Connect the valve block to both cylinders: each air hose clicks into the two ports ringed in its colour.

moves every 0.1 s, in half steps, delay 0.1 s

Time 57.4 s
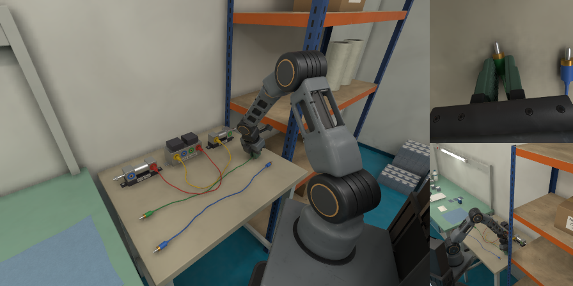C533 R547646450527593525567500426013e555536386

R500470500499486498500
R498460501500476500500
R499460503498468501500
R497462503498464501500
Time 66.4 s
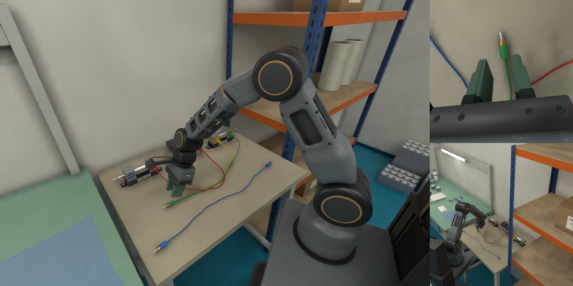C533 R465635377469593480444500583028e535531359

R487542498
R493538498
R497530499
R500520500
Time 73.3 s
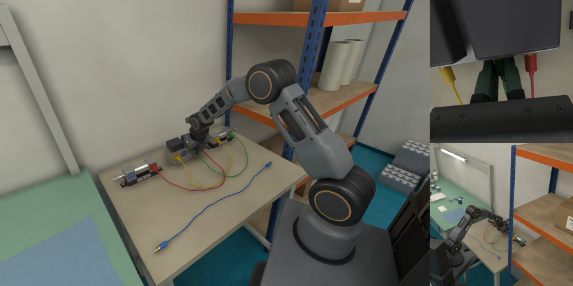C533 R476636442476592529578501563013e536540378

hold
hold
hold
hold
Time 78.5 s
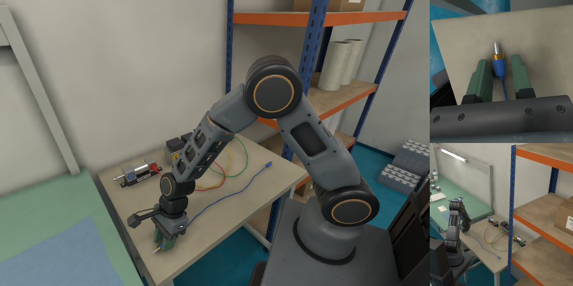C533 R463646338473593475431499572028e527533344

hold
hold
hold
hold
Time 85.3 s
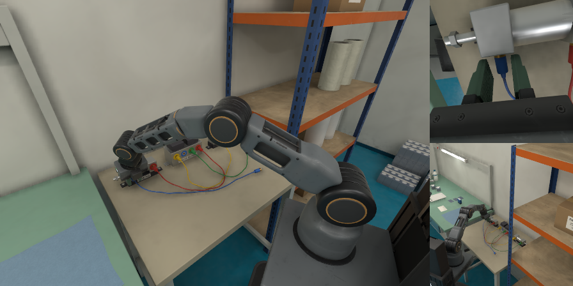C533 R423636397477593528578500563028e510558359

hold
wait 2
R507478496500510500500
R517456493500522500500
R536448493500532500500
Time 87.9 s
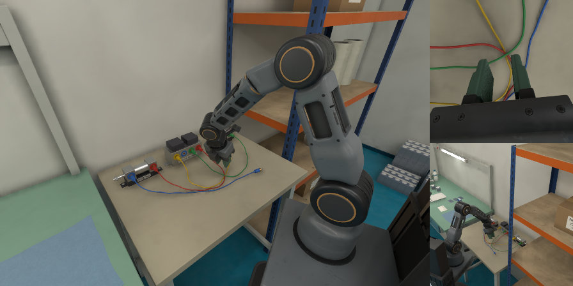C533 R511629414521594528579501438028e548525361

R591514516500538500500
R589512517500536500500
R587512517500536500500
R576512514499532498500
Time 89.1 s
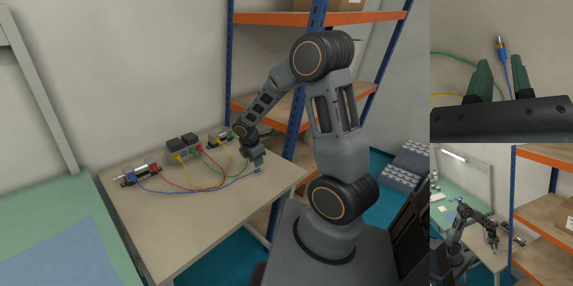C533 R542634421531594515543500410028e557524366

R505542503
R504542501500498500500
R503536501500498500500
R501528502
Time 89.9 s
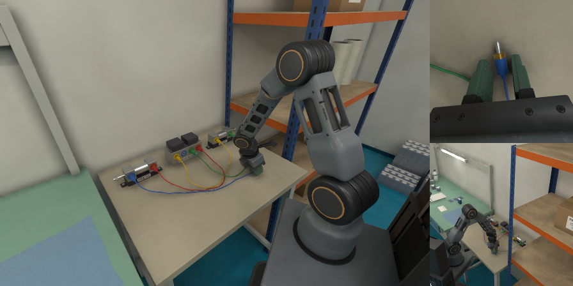C533 R543646421532593517546500411028e553529374

R500502500500500500472
hold
hold
hold
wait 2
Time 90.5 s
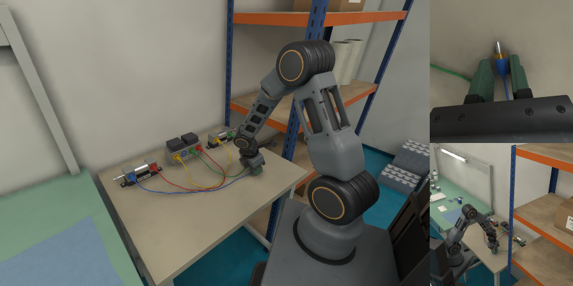C533 R543646421531593517546501411020e553529374

hold
hold
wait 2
R500482500497494499500
R500460500497484499500
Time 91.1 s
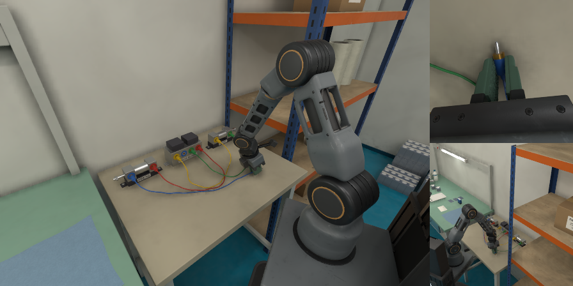C533 R543646421531593517546501411013e552529374

R498444501500474500500
R494444502500468500500
R484450503500464500500
R474460504500462500500
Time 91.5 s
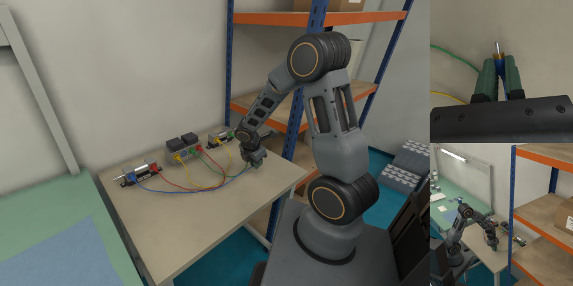C533 R543636421529593521560500420013e557524366

R461474504500464500500
R449486505498464501500
R441492506498462501500
R439494504500462500500
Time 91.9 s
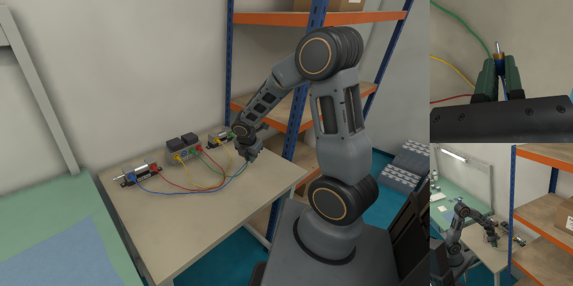C533 R535630422522593528579500438013e558522361

R439494504500464500500
R439494504500464500500
R437496505498462501500
R437498505499462503500
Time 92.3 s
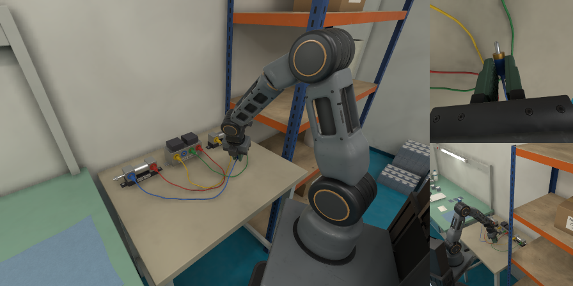C533 R522629423515593533592499462013e555523361

R437498505499462503500
R439498504500464500500
R438500502500464500500
R436502503500462500500
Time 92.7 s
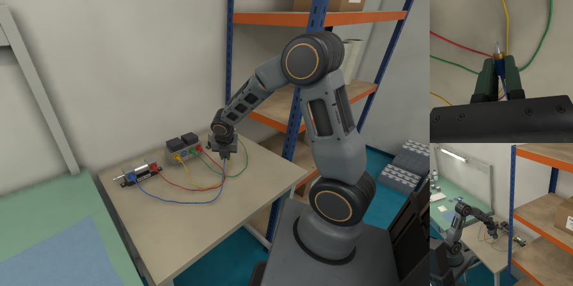C533 R509628423505594535599499488013e551524362

R436504503498462501500
R438504502499464503500
R438504502501464502500
R438504502500462500500
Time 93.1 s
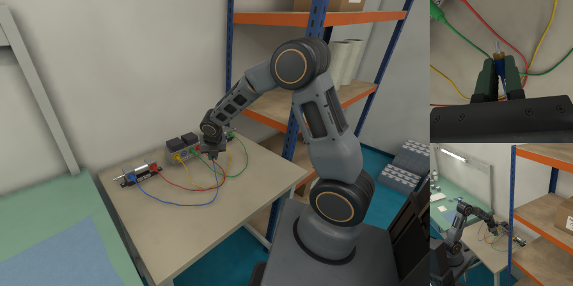C533 R496629424496594535599499515013e546527364

R438506502500462500500
R440508504498462501500
R446514508499462503500
R452522513499464503500
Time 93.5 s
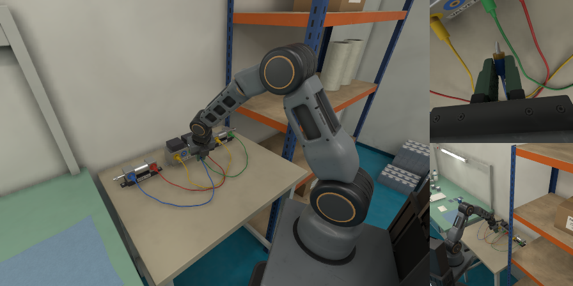C533 R483630424487594532591499541013e540530366

R462528518500466500500
R472530519500470500500
R487520512500482500500
hold
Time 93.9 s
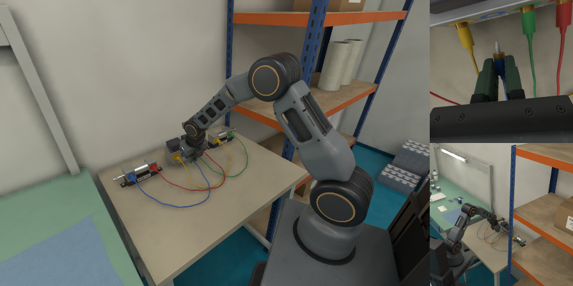C533 R474636427479594528579499562013e536536371

R500498500
hold
R499500503
R493500513501502502500
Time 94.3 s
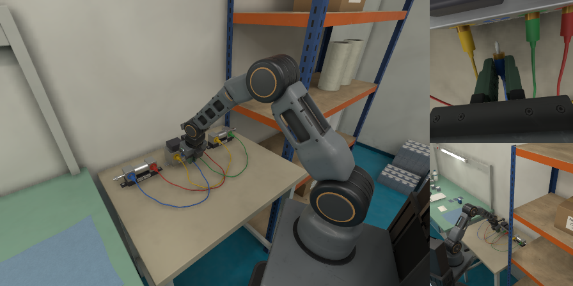C533 R474636428478594527577499564013e535537372

R487500525499504503500
R485500528
R486500523
R487500519
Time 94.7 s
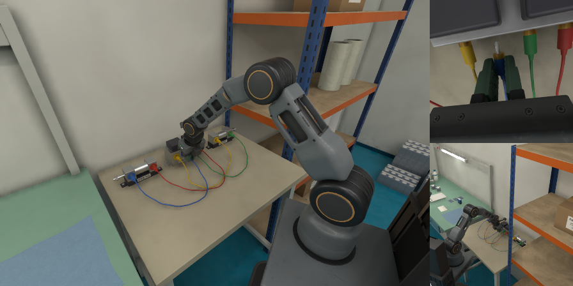C533 R472636432478594527578500563013e534539374

R486500517
R484498522503500501500
R480498525
R482496522
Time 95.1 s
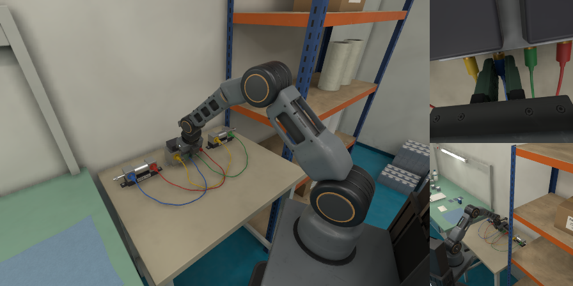C533 R470636435479594527578500563013e532541376

R480496525
R481496527
R486496521
R484496524
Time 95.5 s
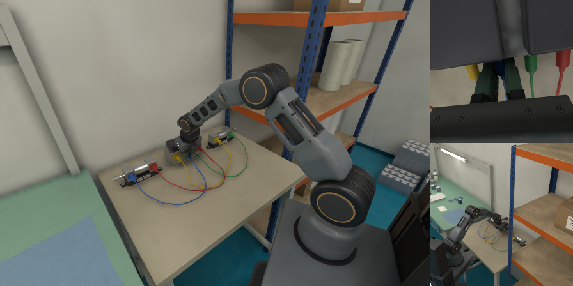C533 R469636436480595526578500563013e532543377

R482496524
R481496527
R482496524
R490498516
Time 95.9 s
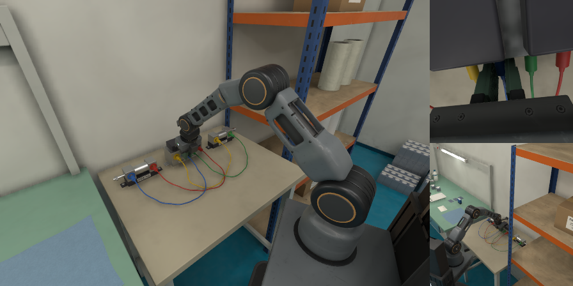C533 R469636436480595525578500563013e531543377

R498498507
R501500502
R501500497
hold
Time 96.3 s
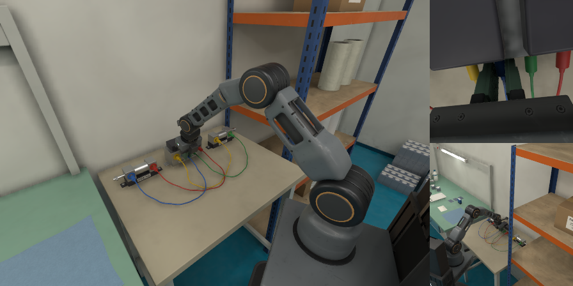C533 R468636436478594527578500563013e532542376

R504500499
hold
hold
R504500499500502500515
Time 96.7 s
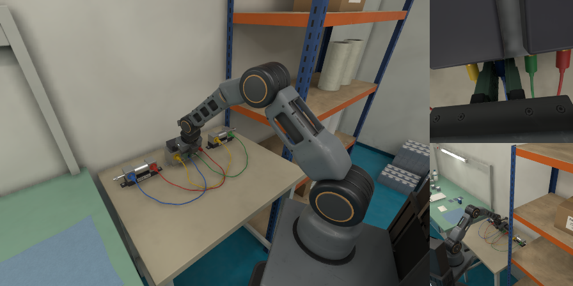C533 R468636436477593528578500563013e532542376

hold
hold
hold
R502498499500500500500
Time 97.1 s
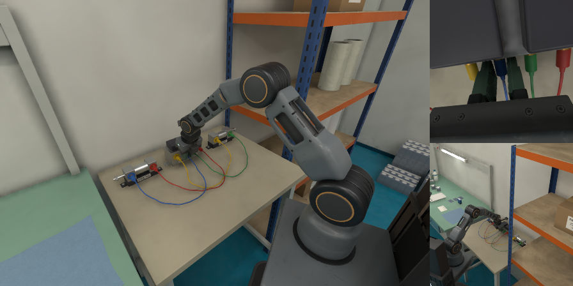C533 R469636436477593528578500562022e532542376

hold
hold
hold
R505476494
R510450486
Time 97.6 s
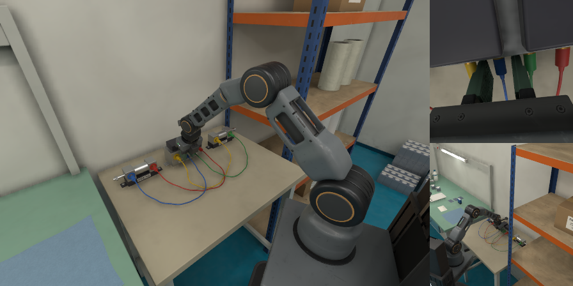C533 R469636436477593528578500562028e532541376

R525430471503498501500
R538428459503498501500
R552430446503500501500
R562438435503500501500
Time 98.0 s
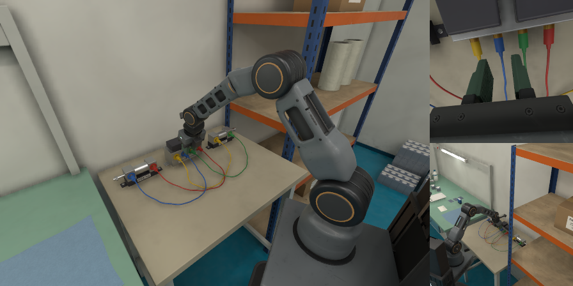C533 R474624431476593529578500563028e539532369

R566444429
R566446429501498502500
R566446429
R565446432503500501500
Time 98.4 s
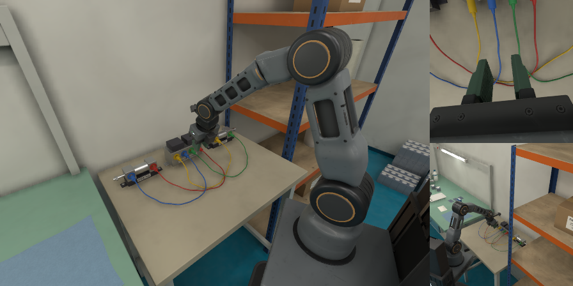C533 R487611417475592530577500563028e554521355

R554456444
R540468459
R522484476
hold
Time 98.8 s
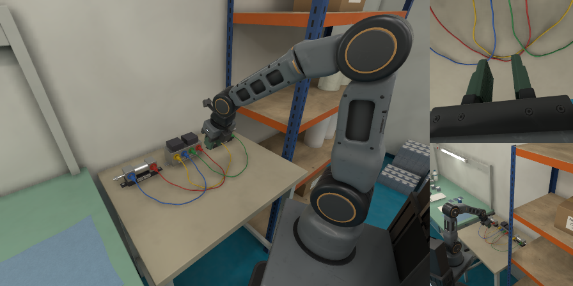C533 R498602405474591532577500564028e569516342

hold
hold
hold
hold
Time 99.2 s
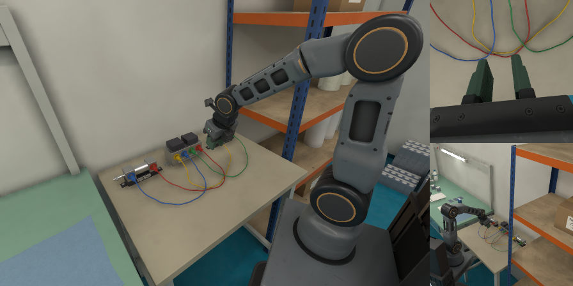C533 R499602404474591531577500563028e570516341

hold
hold
hold
hold
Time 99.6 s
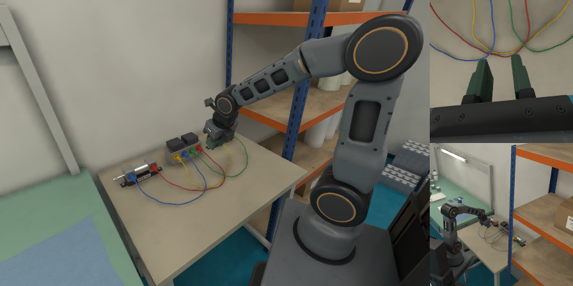C533 R499601404474591531577500563028e570516341

hold
hold
hold
hold
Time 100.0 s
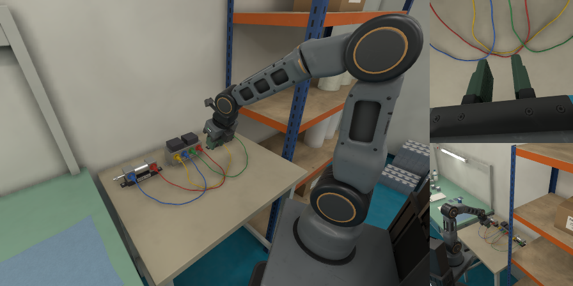C533 R499602404474591531577500563028e570516341

done
